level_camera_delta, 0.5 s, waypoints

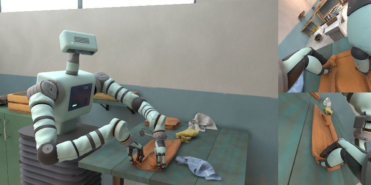R -5 508 1124, 0 100 0, 86 -1 52, 10, tips 12 27 105, 18 50 106, 3 50 105. L 104 508 1082, 0 100 -1, -20 1 98, 7, tips 12 -27 105, 18 -45 106, 3 -48 106. Base. Camera 1324, 0 16 99, 100 -3 0

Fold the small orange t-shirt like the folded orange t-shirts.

R502504501500500500490t501507499i500491499m500493500 L499503503500500500493t501484496i499511496m501508498
